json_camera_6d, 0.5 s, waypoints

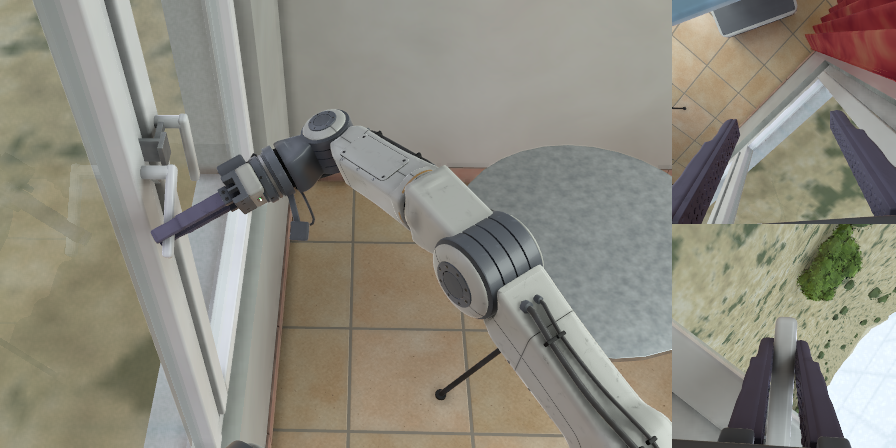R -217 14 1023, -87 49 -4, -4 -15 -99, 17. L -38 297 537, 2 65 76, -67 57 -47, 80. Camera 2082, -2 -65 -76
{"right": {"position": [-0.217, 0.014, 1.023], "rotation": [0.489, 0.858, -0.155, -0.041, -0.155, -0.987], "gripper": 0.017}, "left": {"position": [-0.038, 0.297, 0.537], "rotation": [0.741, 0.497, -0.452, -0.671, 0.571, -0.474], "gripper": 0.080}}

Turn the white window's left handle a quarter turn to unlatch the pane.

{"right": {"position": [-0.218, -0.001, 0.986], "rotation": [0.472, 0.703, -0.532, -0.023, -0.594, -0.804], "gripper": 0.000}, "left": {"position": [-0.038, 0.297, 0.537], "rotation": [0.741, 0.497, -0.452, -0.671, 0.571, -0.473], "gripper": 0.080}}
